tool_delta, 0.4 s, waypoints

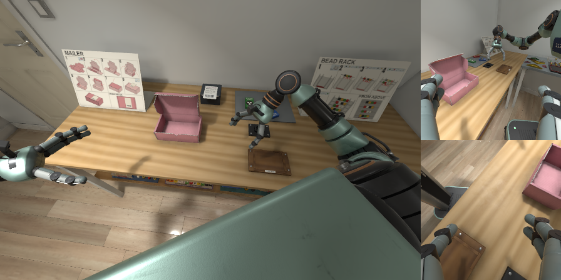R 130 469 361, -48 85 -21, -48 -6 88, 109, tips 0 -64 145, 12 62 147, -12 62 147. L -345 346 200, 89 21 40, 41 -1 -91, 126, tips 0 84 140, 12 -83 141, -12 -83 141. Base. Head -22 55. Camera 622, 0 82 57, 100 0 0

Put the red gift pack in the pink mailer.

R501500500500500500499t500500500i500500500m500500500 L500500500500500501500t500500499i500500500m500499500 B475414611 E501500
